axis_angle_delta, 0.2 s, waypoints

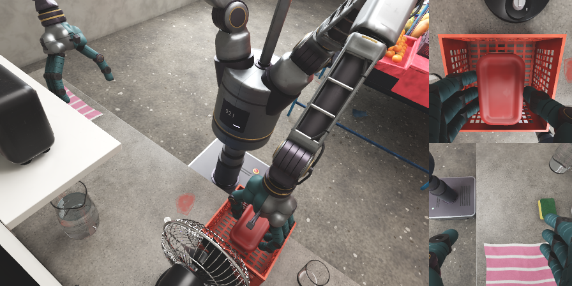R 603 -478 235, 3 47 -88, 100 -5 0, 184, tips 0 -108 232, 37 105 235, 0 105 235, -37 105 235. L 629 360 151, 2 0 -100, -2 -100 0, 91, tips 0 61 231, 37 -59 234, 0 -58 234, -37 -58 234. Camera 1099 378 969, -61 -29 -74, -57 81 15

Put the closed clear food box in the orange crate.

right position: 0.0 0.0 0.0; rotation: 0.80 0.42 0.43 0.1; thumb: 0.0 0.0 0.0; index: 0.0 0.0 -0.1; middle: 0.0 0.0 0.0; ring: 0.0 0.0 0.0
left position: -0.1 0.0 -4.4; rotation: 0.12 -0.99 0.03 0.5; gripper: 7.6; thumb: 0.0 -3.0 -0.6; index: 0.0 1.6 -0.2; middle: 0.0 1.7 -0.2; ring: 0.0 1.7 -0.2
